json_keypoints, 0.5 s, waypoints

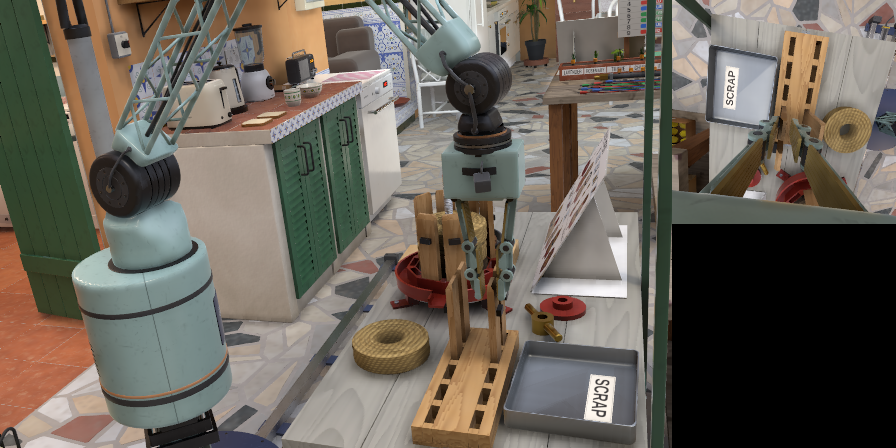R 551 -544 175, 0 0 -100, -76 65 0, 24. Base. Camera 13 -1497 690, 27 91 -33, 94 -32 -13
{"arm": {"points": [550.9, -543.4, 295.4, 567.5, -557.8, 175.4, 534.0, -529.3, 175.4]}, "base": [0.0, 0.0, 0.000]}

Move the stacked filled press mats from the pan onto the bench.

{"arm": {"points": [560.8, -507.3, 363.7, 603.3, -543.8, 243.9, 518.6, -471.7, 243.5]}}
